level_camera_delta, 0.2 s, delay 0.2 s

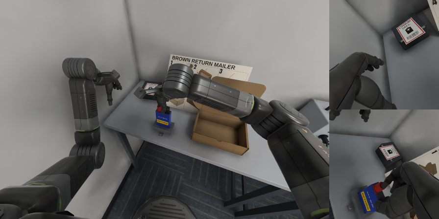R -16 381 370, -1 100 1, -33 -1 94, 17, tips 15 24 124, 15 69 124, 6 43 74, -10 40 66, -21 39 60. L -244 397 470, 0 100 0, -11 0 -99, 96, tips 15 12 123, 21 -106 124, 4 -106 125, -13 -107 122, -28 -104 102. Base. Camera 562, 0 73 68, 100 0 0

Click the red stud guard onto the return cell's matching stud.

R501519498499500499501t500499500i500502501m500500500r500500500l500500500 L500500499500500500500 B500500500
